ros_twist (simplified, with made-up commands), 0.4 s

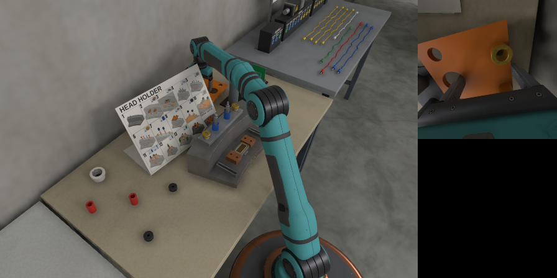R 983 86 44, 0 0 -100, 78 63 0, 97. Base. Camera -211 488 949, 65 -24 -72, -35 -94 1

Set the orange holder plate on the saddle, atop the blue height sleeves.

twist: {linear: {x: 0.000, y: -0.001, z: 0.280}, angular: {x: 0.00, y: 0.00, z: 0.00}}
gripper: {position: 0.087}
cmd_vel: {linear: {x: 0.000, y: 0.000}, angular: {z: 0.000}}
